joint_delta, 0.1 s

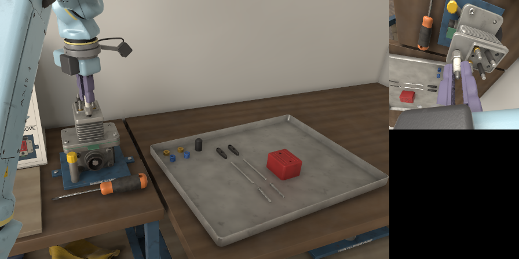R joints 45 27 31 95 -36 73 -149, 524 -196 202, 0 0 -100, 87 50 0, 9. Torso joints 477. Base. Camera -201 -146 507, 81 -33 -48, -36 -93 3

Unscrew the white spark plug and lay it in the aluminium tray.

R500497500497499506497491 B500500500
